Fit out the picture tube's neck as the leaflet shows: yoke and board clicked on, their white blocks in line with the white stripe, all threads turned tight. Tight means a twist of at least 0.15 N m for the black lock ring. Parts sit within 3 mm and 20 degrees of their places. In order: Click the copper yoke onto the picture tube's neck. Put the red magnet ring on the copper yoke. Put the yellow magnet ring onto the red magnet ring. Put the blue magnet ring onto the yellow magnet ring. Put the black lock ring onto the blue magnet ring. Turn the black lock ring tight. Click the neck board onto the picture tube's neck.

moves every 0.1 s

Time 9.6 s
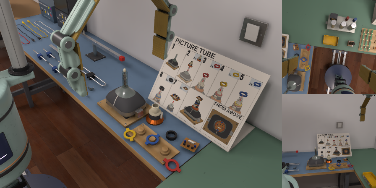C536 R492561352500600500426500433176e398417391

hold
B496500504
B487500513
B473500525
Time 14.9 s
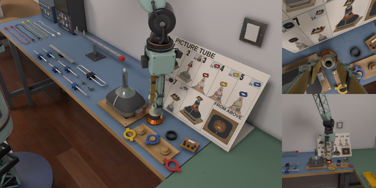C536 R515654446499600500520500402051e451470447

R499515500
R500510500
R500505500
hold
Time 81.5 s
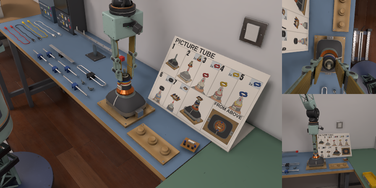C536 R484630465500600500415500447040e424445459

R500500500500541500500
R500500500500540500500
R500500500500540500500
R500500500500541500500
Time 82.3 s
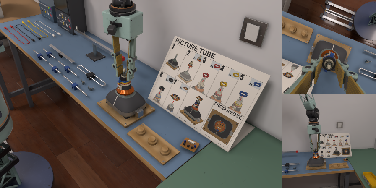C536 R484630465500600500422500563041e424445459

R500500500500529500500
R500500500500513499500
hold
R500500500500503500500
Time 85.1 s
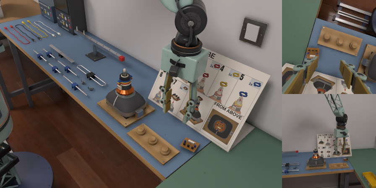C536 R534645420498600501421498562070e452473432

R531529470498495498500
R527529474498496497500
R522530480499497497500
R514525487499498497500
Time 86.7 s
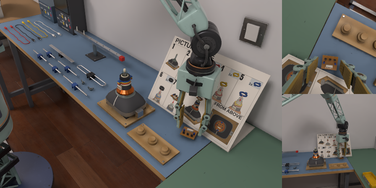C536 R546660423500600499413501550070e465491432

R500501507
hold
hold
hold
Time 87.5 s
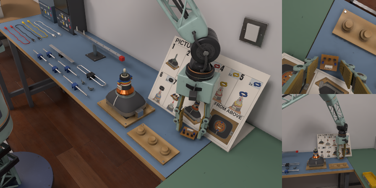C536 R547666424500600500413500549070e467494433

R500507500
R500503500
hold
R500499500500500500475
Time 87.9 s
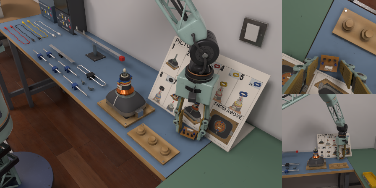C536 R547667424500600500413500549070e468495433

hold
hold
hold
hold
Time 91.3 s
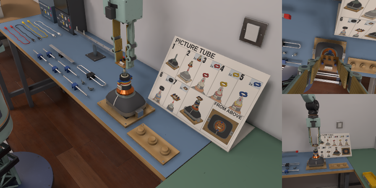C536 R484615465500600500567500425054e413437457

R500500500
R499501500
R500504500
R500509500
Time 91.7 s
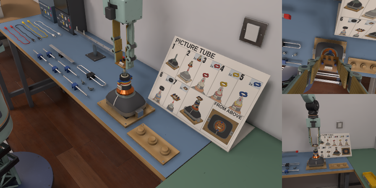C536 R484616465500600500566500425054e413437458

R500511500
R500511500500500499500
R500511500
R500511500
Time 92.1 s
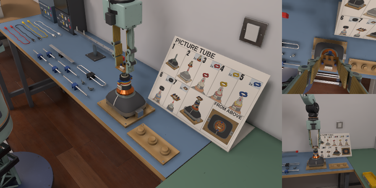C536 R484621465501600500566500425054e417439458

R500511500
R499513500
R499514500
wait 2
R499510500
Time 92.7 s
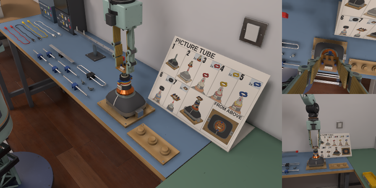C536 R484621465500600500566500425054e417440458

R499506500
R499502500
R499499500
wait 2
R499499500500500500517
hold
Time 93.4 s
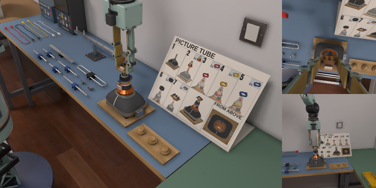C536 R484621465500600500566500425054e417440458

hold
hold
R500499500
hold
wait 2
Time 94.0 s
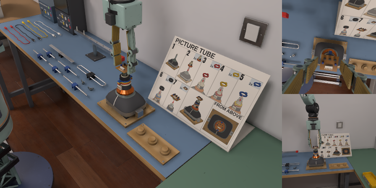C536 R484621465500600500566500425071e416439458

R500489500500500500528
R500475500
R500462500
R501457500
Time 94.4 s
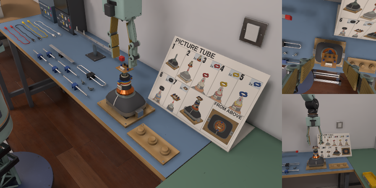C536 R484611465501600500566500425098e409435457

R500464500
R499476500
R501490500
hold
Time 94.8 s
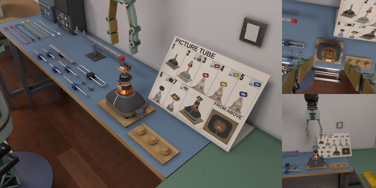C536 R484599465501600500566500425099e401430456

hold
R500500500
hold
hold
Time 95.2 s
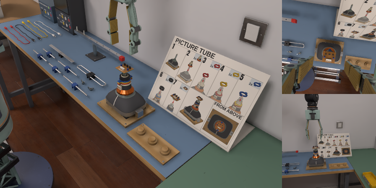C536 R484599465500600500566500425099e401430456

hold
hold
hold
hold
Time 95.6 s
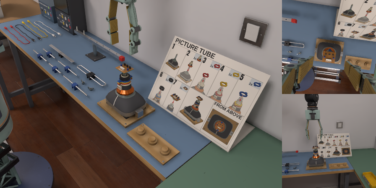C536 R484599465500600500566500425099e401430456

hold
hold
hold
hold
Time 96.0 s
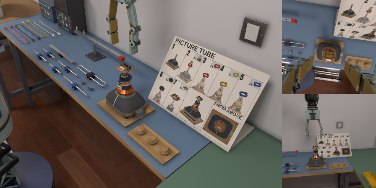C536 R484599465500600500566500425099e401430456

done
